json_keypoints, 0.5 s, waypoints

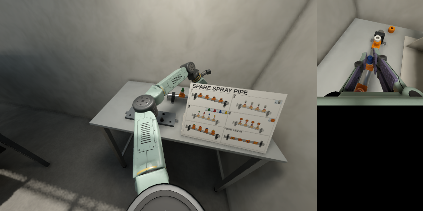R 920 -245 133, 19 -74 -64, -97 -24 0, 15. Base. Camera 240 13 532, 75 11 -65, 15 -99 0
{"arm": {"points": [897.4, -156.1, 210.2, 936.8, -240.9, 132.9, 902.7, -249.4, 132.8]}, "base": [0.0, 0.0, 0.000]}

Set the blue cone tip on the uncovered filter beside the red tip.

{"arm": {"points": [897.4, -156.3, 210.3, 943.2, -239.4, 132.9, 896.3, -251.1, 132.9]}}
